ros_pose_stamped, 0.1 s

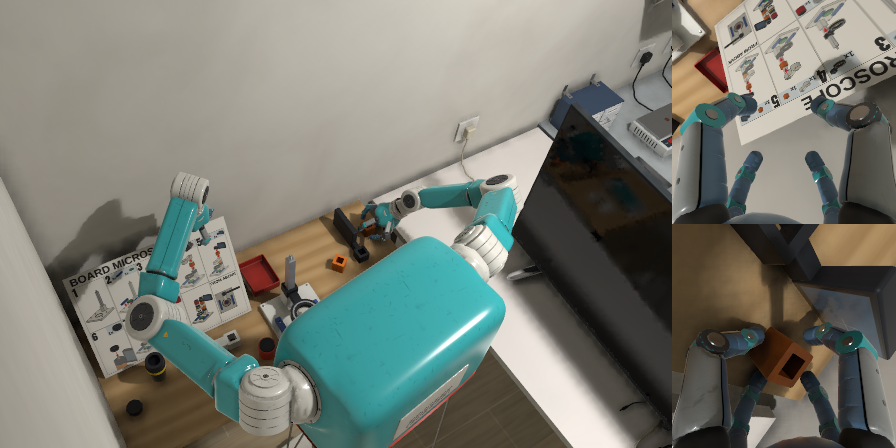R 469 -423 786, 45 34 -83, 89 -21 40, 52, tips 0 -33 123, 32 0 123, 0 33 123, -32 0 123. L 572 113 1087, 24 -8 -97, -9 99 -10, 67, tips 0 40 123, 40 0 123, 0 -40 123, -40 0 123. Base. Camera -352 557 2414, 43 -44 -79, -64 -76 8
right_pose: {position: {x: 0.4693, y: -0.4229, z: 0.7863}, orientation: {x: 0.720, y: 0.629, z: 0.294, w: 0.021}}
right_gripper: {position: 0.0518}
right_thumb: {thumb_x: 0.0000, thumb_y: -0.0327, thumb_z: 0.1229}
right_index: {index_x: 0.0321, index_y: 0.0000, index_z: 0.1230}
right_middle: {middle_x: 0.0000, middle_y: 0.0326, middle_z: 0.1229}
right_ring: {ring_x: -0.0323, ring_y: 0.0000, ring_z: 0.1231}
left_pose: {position: {x: 0.5718, y: 0.1131, z: 1.0869}, orientation: {x: -0.050, y: 0.990, z: -0.046, w: 0.121}}
left_gripper: {position: 0.0671}
left_thumb: {thumb_x: 0.0000, thumb_y: 0.0403, thumb_z: 0.1230}
left_index: {index_x: 0.0404, index_y: 0.0000, index_z: 0.1231}
left_middle: {middle_x: 0.0000, middle_y: -0.0401, middle_z: 0.1230}
left_ring: {ring_x: -0.0400, ring_y: 0.0000, ring_z: 0.1229}
base: {forward: 0.0000, left: 0.0000, turn_left: 0.000}

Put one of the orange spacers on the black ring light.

right_pose: {position: {x: 0.4694, y: -0.4231, z: 0.7865}, orientation: {x: 0.720, y: 0.629, z: 0.294, w: 0.021}}
right_gripper: {position: 0.0447}
right_thumb: {thumb_x: 0.0000, thumb_y: -0.0287, thumb_z: 0.1229}
right_index: {index_x: 0.0271, index_y: 0.0000, index_z: 0.1230}
right_middle: {middle_x: 0.0000, middle_y: 0.0286, middle_z: 0.1229}
right_ring: {ring_x: -0.0273, ring_y: 0.0000, ring_z: 0.1231}
left_gripper: {position: 0.0674}
left_thumb: {thumb_x: 0.0000, thumb_y: 0.0406, thumb_z: 0.1230}
left_index: {index_x: 0.0407, index_y: 0.0000, index_z: 0.1232}
left_middle: {middle_x: 0.0000, middle_y: -0.0404, middle_z: 0.1230}
left_ring: {ring_x: -0.0403, ring_y: 0.0000, ring_z: 0.1229}
base: {forward: -0.0002, left: 0.0000, turn_left: 0.000}
